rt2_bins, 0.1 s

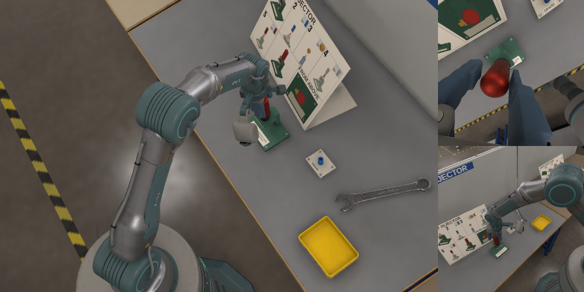R 487 371 169, 1 0 -100, -60 -80 0, 54. Base. Camera 347 -415 1680, -1 43 -90, 94 -31 -16

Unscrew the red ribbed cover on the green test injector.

0 126 132 128 128 128 85 103 128 128 128
